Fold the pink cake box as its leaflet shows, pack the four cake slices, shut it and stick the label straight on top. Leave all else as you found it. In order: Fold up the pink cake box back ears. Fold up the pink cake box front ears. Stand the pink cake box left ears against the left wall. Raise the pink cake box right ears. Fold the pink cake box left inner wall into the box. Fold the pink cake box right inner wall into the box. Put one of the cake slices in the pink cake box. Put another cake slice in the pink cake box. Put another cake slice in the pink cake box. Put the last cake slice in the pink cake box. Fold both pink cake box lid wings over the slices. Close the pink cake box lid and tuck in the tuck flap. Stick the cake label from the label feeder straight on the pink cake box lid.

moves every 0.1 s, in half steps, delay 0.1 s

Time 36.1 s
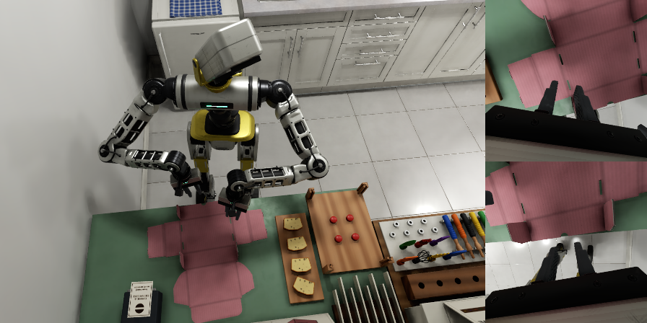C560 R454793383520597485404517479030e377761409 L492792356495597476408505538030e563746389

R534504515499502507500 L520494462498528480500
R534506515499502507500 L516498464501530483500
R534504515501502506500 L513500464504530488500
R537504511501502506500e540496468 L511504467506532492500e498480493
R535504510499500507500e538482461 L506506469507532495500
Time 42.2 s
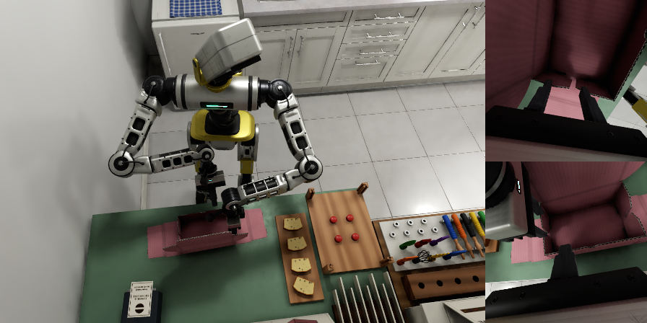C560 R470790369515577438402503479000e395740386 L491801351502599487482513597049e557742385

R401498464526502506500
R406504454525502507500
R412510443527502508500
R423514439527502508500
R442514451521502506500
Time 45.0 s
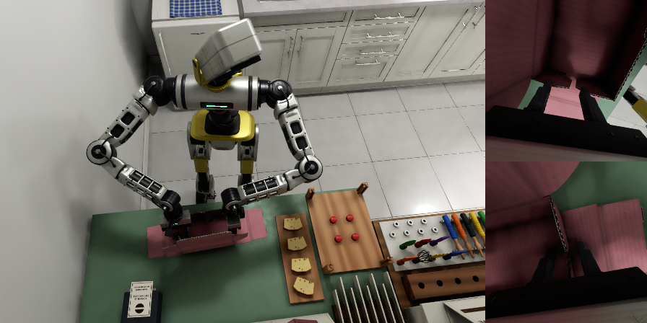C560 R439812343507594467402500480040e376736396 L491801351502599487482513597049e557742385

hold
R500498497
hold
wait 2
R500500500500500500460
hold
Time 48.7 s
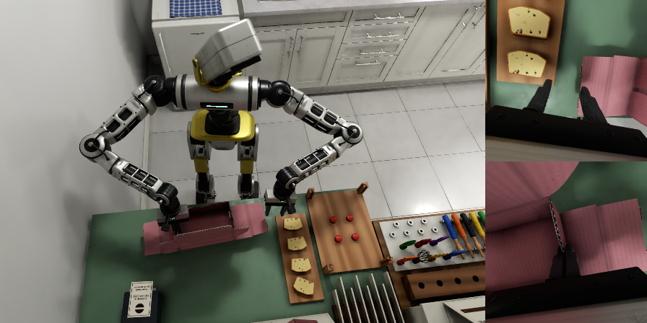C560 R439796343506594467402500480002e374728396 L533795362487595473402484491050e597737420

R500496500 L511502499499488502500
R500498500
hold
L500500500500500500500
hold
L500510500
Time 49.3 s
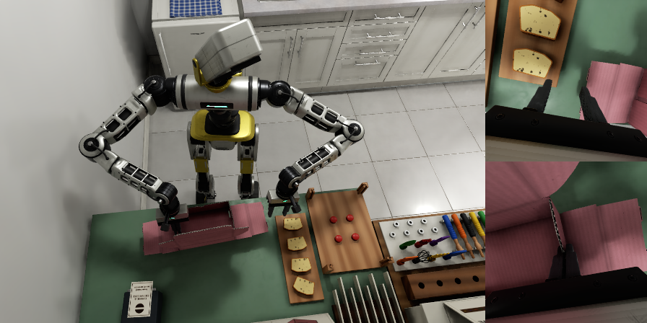C560 R439796343506594467402500480002e374728396 L534795362488595472402484485050e598737421

L498528499
L496540499
L496542499
L489528494498500506500
L476504486498504516500
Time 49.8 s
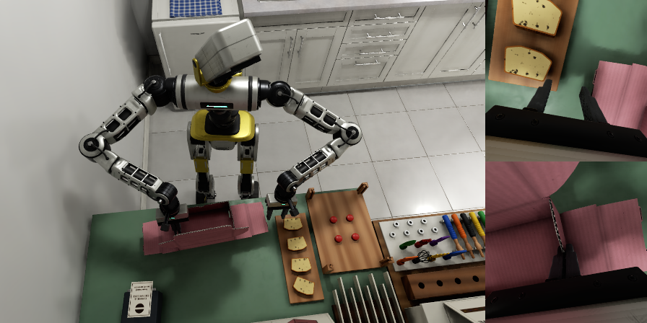C560 R439796343506594467402500480002e374728396 L533804361486595471403482486050e597741421

R500510500 L471490482495506516500
R500528500 L478492485492504514500
R504540501 L478494493489504514500
R507544501 L475490493485506516500
R507542501 L465486490482508516500
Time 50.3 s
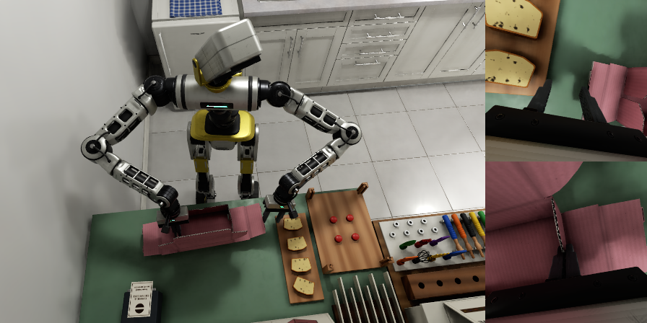C560 R438804343505594466402499480002e375732396 L527801357472589464406467492050e597741422

R506540502e507514498 L456482488482508516500
R506534502 L446480485482510519500
R504526501 L440478483482510519500e490510487
R504518501 L438474481482510516500
L437466480480508512500
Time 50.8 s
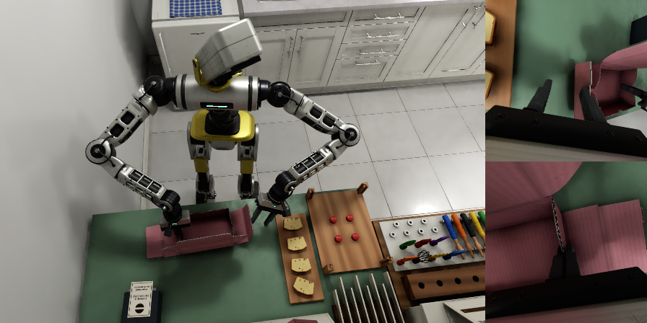C560 R438812343507594466402500481002e376735395 L513795353455576453412453507050e595743420

L435472479483506509500
L436486475484506508500
L439500474485506506500
L441510481486504502500
L449518487486500499500
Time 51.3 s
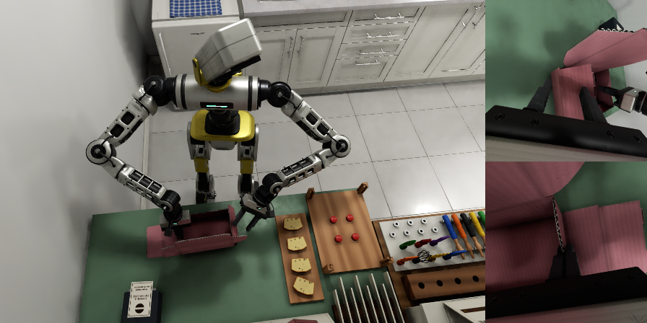C560 R438812343507594466402500481002e376735395 L495792346448565444416449520050e586753413

L458524492488498498500
L471530495492496494500
L482534496494494488500
L490534500495488483500e469526491
L499526502499484479500
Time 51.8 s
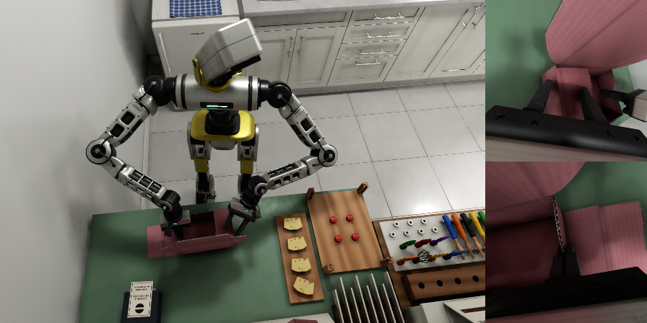C560 R438812343507594466402500481002e376735395 L488799345455563437412456520050e579761411

L505520504503480477500
L506518505503480477500
L506520505503480477500
L508522506503480474500
L509524507503480474500
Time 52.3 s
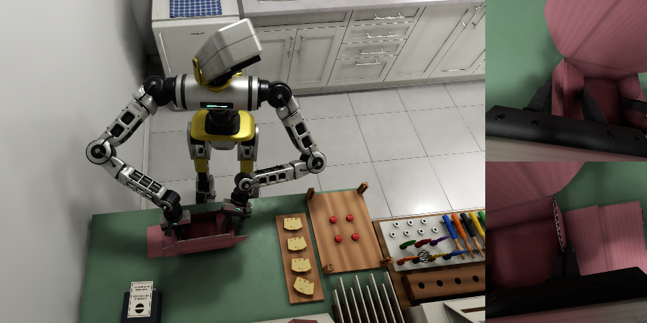C560 R439812343507594466402500481002e376735395 L489804346484571432402478500050e566768406

L508524506504480475500
L509524505504478475500
L509524505504478475500
L509518505505484481500
hold
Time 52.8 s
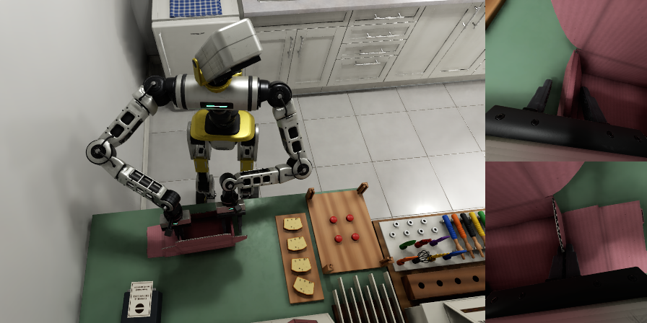C560 R439812343507594466402500481002e376735395 L491810348512574434402499481050e554772403

hold
hold
hold
L500502500500500500460
L500502500500500500460
L504502498500498497464
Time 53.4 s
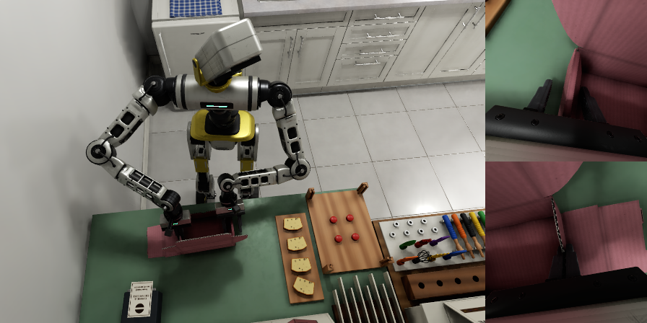C560 R439812343507594466402500481002e377736395 L490810348511575434402499482024e554772403

hold
L501508498
L501516498
L501524498
L501532498
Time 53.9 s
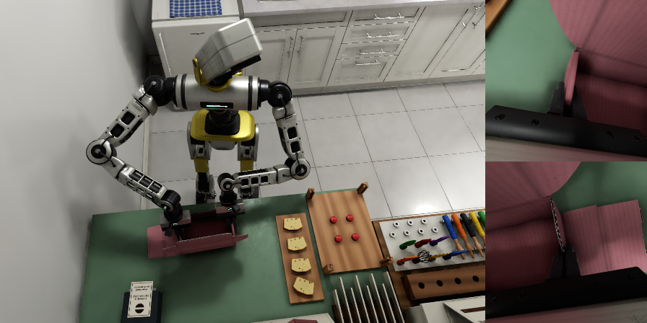C560 R439812343506594466402500481002e376736395 L491810348512574434402500481009e554772403

L501536498
hold
hold
L501544498500498500509e499506504
L501548498
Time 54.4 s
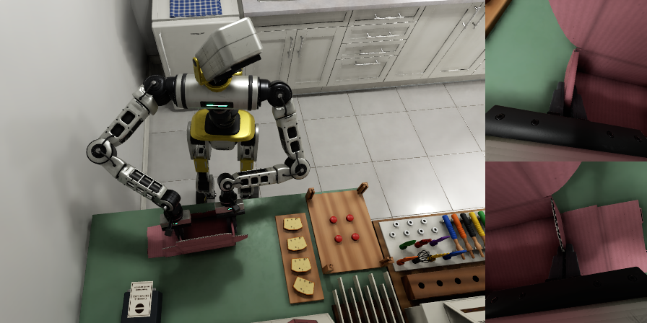C560 R439812343506594466402500481002e377736395 L491810348512574434402500481010e554772403

L502544497
L502536497498498499509
hold
hold
R500502497502500501540 L504524495496498499490
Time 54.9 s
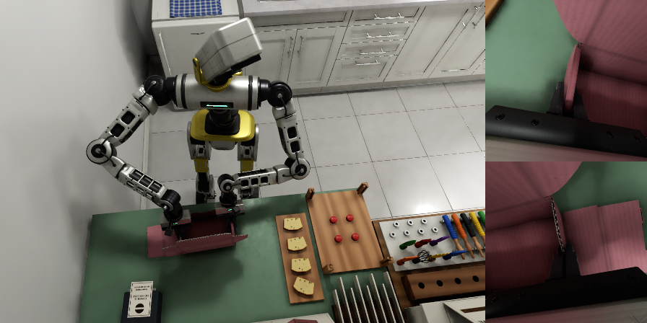C560 R439812343506594466402500481002e376736395 L491812349512576436402499481010e554772403

R500502497502500501540 L504514495
R500502497501500498539 L504506495
R500494500 L502498494
R498466512 L502496494
R494438521
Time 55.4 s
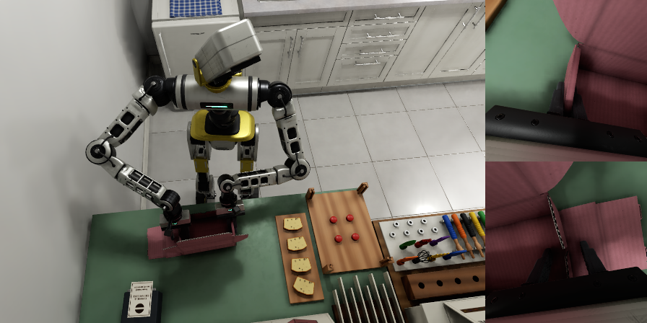C560 R438811344507594467402500481050e376736395 L491811348513575435402500480009e554772403

R481430518501498498500
R465438508503496492500
R449456493504496488500
R440476483506496487500
R460490486503496490500e479486524
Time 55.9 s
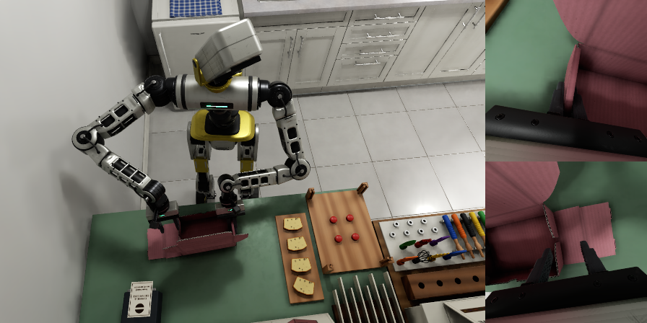C560 R428795345515594470403508478050e364727405 L491811348513574435402500480009e554772403

R487498494e496494505
Re501498498
hold
hold
hold
hold
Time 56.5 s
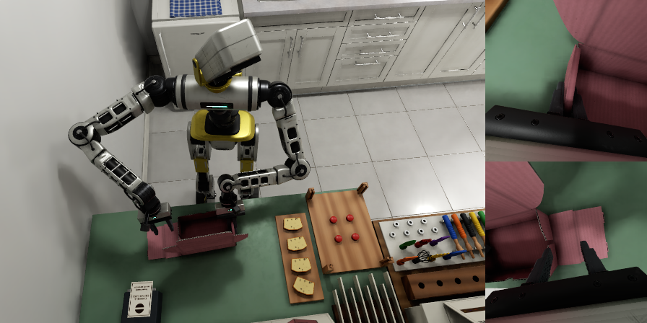C560 R426794344517594470403510477050e363726406 L491811348513574435402499480009e554772403

R502502501
R500504503502500501500
hold
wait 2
R464494487502498497500 L500482500
R429488474505498494500 L500464500
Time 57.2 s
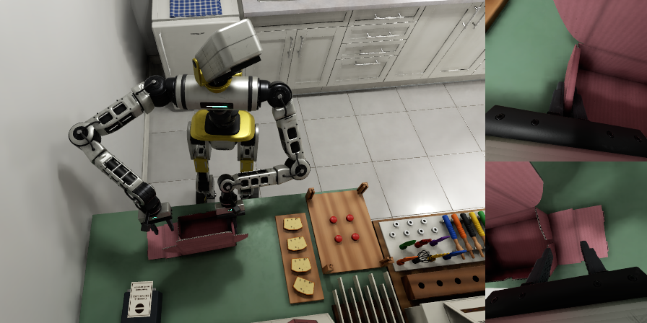C560 R426795344516594471403510477050e363726406 L491811348513575435402499480009e554772403

R416488471506498492500 L499456502
R417494473505498494500 L499456502
R417504470505498497500 L500454500e500484484
R420512469506500499500 L500458500e500482484
R437512476504500501500 L501470498
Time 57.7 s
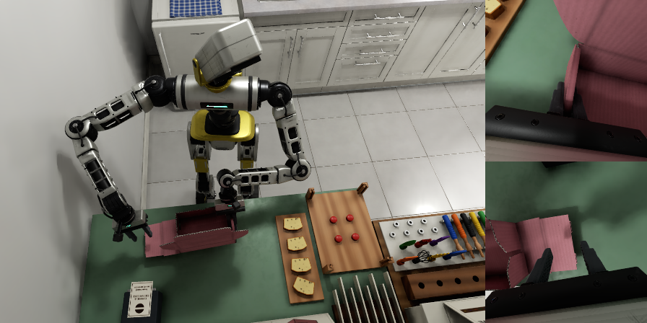C560 R402793335522595477404517476050e359726411 L491799348513574434402500480009e554768399

R460508486 L498480499
R482504494 L500490500
R494502498 L500496500
hold
hold
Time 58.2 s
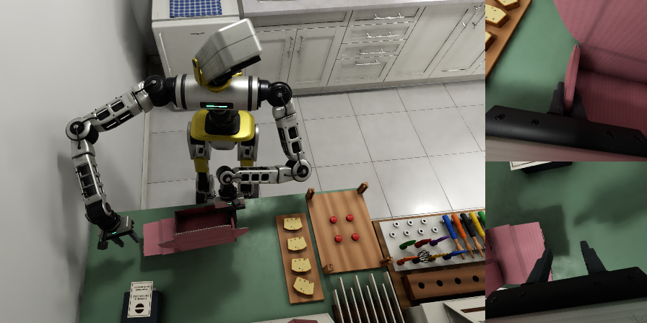C560 R395795333522595478404517476050e359727411 L491795348513574434402500480009e554767399

hold
hold
hold
R500498500
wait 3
R502518501
R503536500
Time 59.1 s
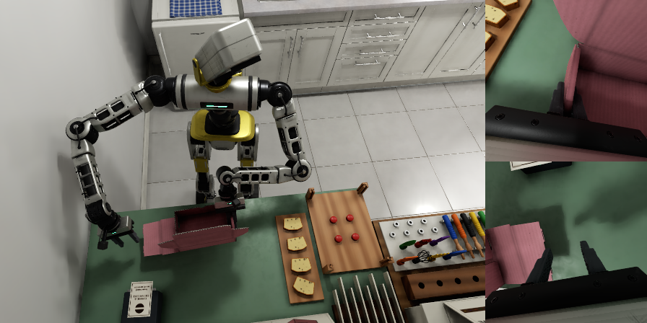C560 R395795333522595478404516476050e359727411 L491795348513574434402500480009e554767398

R503544500
R507538501501500498500
R521516496502498491500
R535496492502496481500 L500504500
R531492494499494482500 L500520500
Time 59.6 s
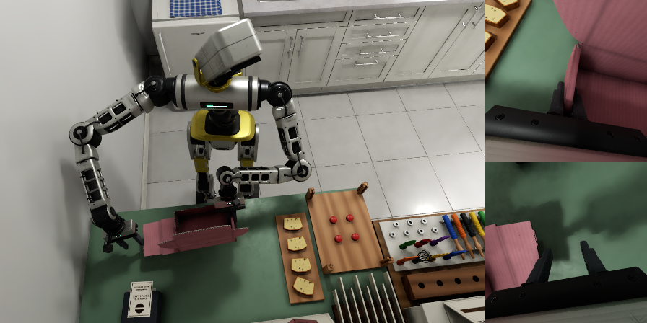C560 R398803332527594479405521475050e362731409 L491795348513574434402500480009e554768399

R524494499495494483500 L497536500
R526492500492494484500 L494542501
R533490501491494480500e493502512 L492542501
R543486501490492477500 L492540501
R552480503490492477500 L492536501
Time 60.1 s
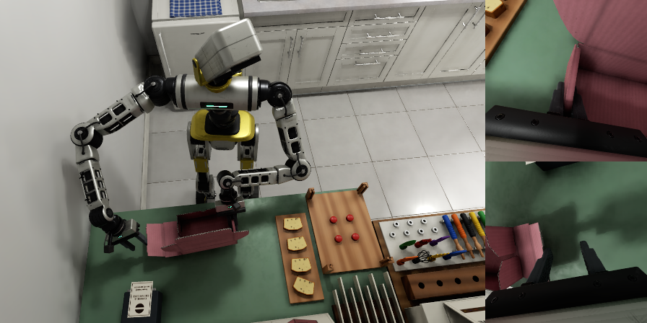C560 R405801331544587476412536469049e361733411 L492805348515574435402501479009e554771402

R560478504490490477500 L494528501
R565478505489490478500 L496522502
R569470503488492480500 L496512502
R569466503485492483500
R568478501487492484500
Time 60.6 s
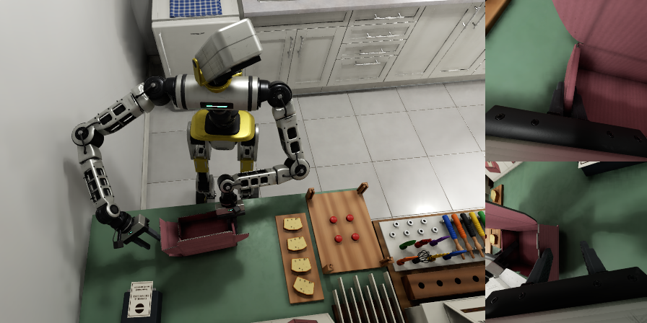C560 R420794332561575473422548459050e360735412 L492811348514575435402500479009e554772403

R568492498488494486500e510512490
R564504503487496490500e510512490
R559512506487498494500e508510493
R548522507488500498500e509516495
R536528506490502500500e509514495
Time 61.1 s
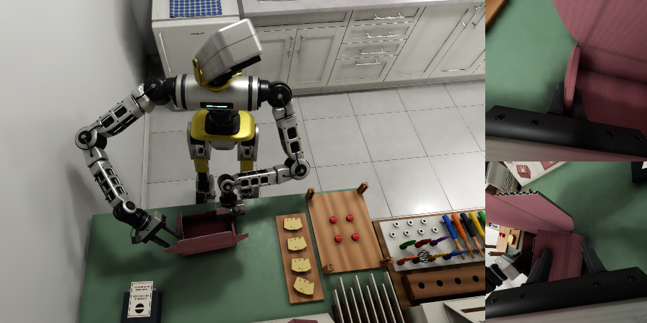C560 R438793334570564467430550449050e363738410 L492811348513575435402500480009e554773404

R525534504491506505500
R515536504491510511500
R505528504492512517500
R498522503495514519500
R495518503495516519500
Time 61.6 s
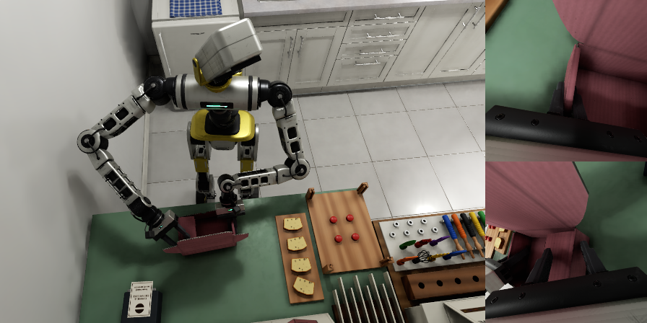C560 R444801335563565457424540450050e364738408 L492811348513575435402500480009e554772404

R493518505494520521500e502524507
R490520503494522523500e507544511
R487520500493522525500e511540506
R487522500493522525500
R487524500494522523500
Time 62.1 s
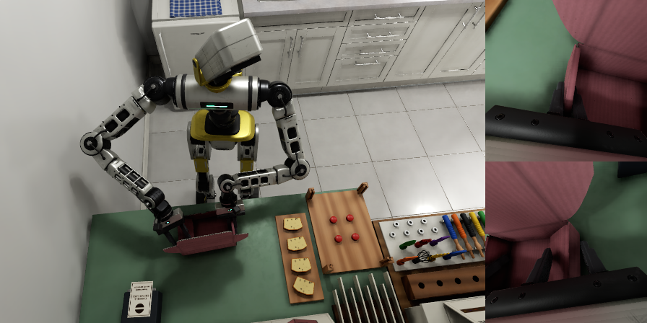C560 R442805336538572442409519464050e367745408 L491811348513575435402500480009e554773404

R486524502496522525500
R486524502496522525500
R489518501496516518500
R493508499500508510500
hold
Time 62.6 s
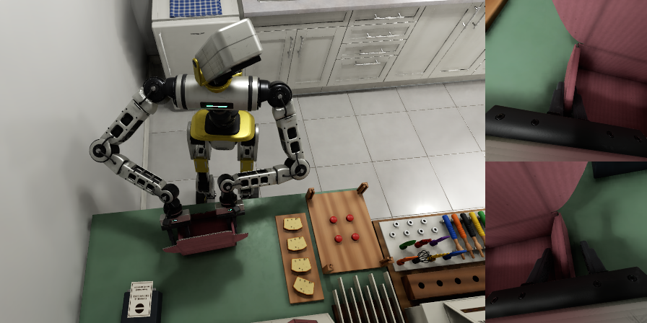C560 R440810336515574434402501479050e371750407 L491811348513575435402500480009e554773404

hold
hold
R498502499500500500460
R498502499500500500460
R498502499500500500460
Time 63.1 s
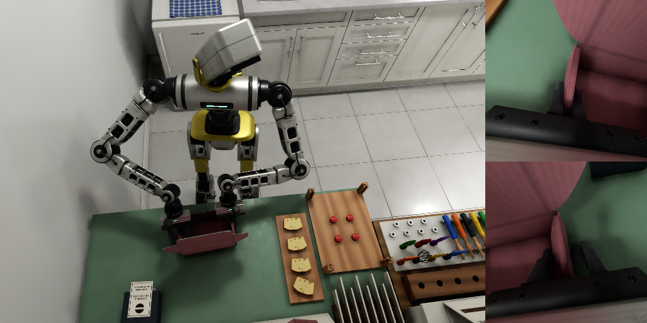C560 R441810337515574435402501479025e372751406 L491811348513575435402500481009e553773403

R488502496500504503490
R496506499499502504493 L503502500
R497514500500500503494 L502506497
R496520499500500503494 L501512498e504498498
R499528502 L501518498
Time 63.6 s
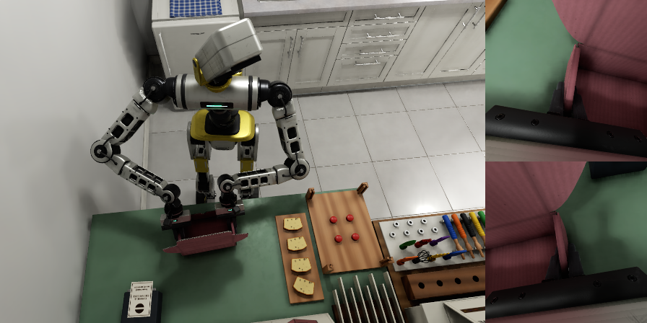C560 R440810336513574434402500480009e372751406 L491812348513576436402500480009e553772403

R499532502 L501520498
R498532503500500500495 L501520498
hold
R498530503
hold
hold
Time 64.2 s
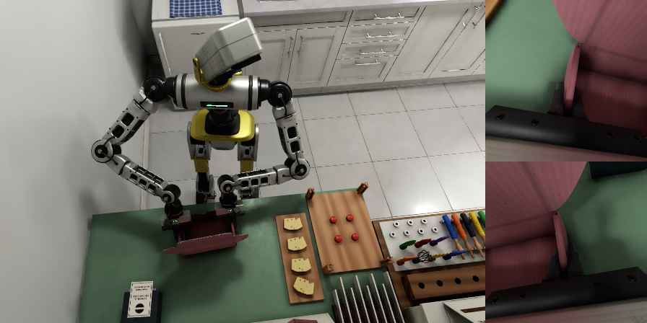C560 R440811336513574434402500480009e372751406 L491812348513577437402500480009e553772403

hold
R498536503500500500509 L501526498491502498509
R498540503 L501530498
R499540502 L501532498
hold
hold
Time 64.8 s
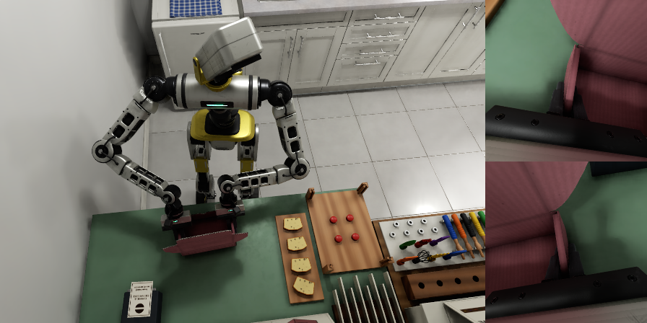C560 R440811336513575435402499480010e373751406 L491812348512576436402499480010e553772403

R499536502498500499530 L501532498494502498540
L501532498495502496540
R497534500 L503530500494500495540
R497532500 L504530498492500497540
L504530498492500497531
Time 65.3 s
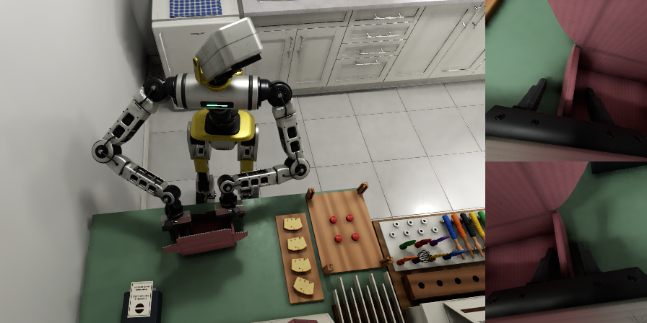C560 R440812336513576436402500480040e373751406 L491812348512576436402499481083e553772403

L506530499
hold
R497514500 L504512495
R497486500 L505486491
R495450506500500500500e484472500 L502456494497500498500
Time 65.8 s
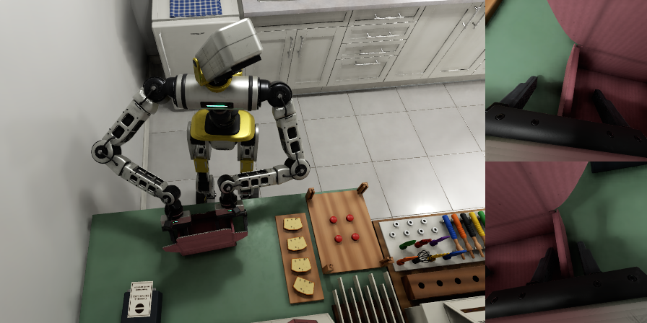C560 R440811337513577437402500480040e372751406 L491811348512576437402500481099e554772403

R492414519510500503500e481448492 L501434508507500501500
R486414530519492508500e477440494 L508432522515502504500
R480432525521482512500 L521438525518504504500
R476452517520476513500 L538450520517508501500
R474470510514472514500 L556464514516510500500e556470506
